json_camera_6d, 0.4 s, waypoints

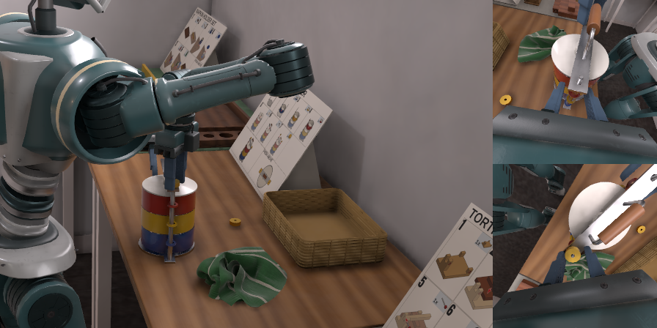R -151 35 1647, -8 93 36, 38 -31 87, 36. L -187 24 1807, 11 87 -47, -98 1 -22, 37. Base. Camera 1668, 8 -93 -35
{"right": {"position": [-0.151, 0.035, 1.647], "rotation": [-0.922, -0.204, 0.328, 0.379, -0.310, 0.872], "gripper": 0.036}, "left": {"position": [-0.187, 0.024, 1.807], "rotation": [0.189, -0.486, -0.854, -0.975, 0.009, -0.221], "gripper": 0.037}, "base": [0.000, 0.000, 0.000]}

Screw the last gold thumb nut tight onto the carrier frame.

{"right": {"position": [-0.145, -0.002, 1.627], "rotation": [-0.898, -0.276, 0.342, 0.418, -0.299, 0.858], "gripper": 0.039}, "left": {"position": [-0.187, -0.021, 1.835], "rotation": [0.207, -0.472, -0.857, -0.971, 0.010, -0.240], "gripper": 0.042}, "base": [0.000, 0.000, 0.000]}
